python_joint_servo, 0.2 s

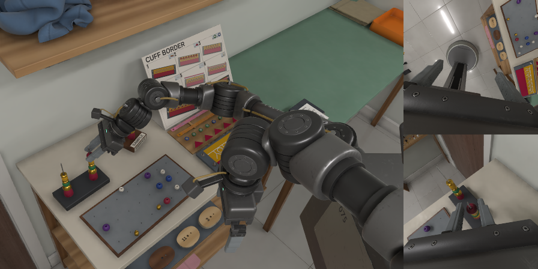R joints 60 54 -49 75 -54 -18 -102, 714 -460 150, 69 16 -71, 22 -98 0, 30. L joints 156 -7 -116 95 -41 61 -154, 383 -56 446, 0 0 -100, 0 -100 0, 110. Torso joints 753. Base. Camera 536 291 1060, -15 -67 -73, -99 9 12
right.servo_j([1.049, 0.935, -0.849, 1.308, -0.941, -0.309, -1.781])
right.gripper.move(0.030)
left.servo_j([2.716, -0.131, -2.024, 1.664, -0.712, 1.060, -2.691])
left.gripper.move(0.110)
torso.move(0.753)
base.move(0.000, 0.000, 0.000)

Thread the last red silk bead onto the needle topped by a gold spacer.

right.servo_j([1.035, 0.961, -0.840, 1.354, -0.948, -0.311, -1.757])
left.servo_j([2.717, -0.131, -2.022, 1.666, -0.712, 1.060, -2.689])
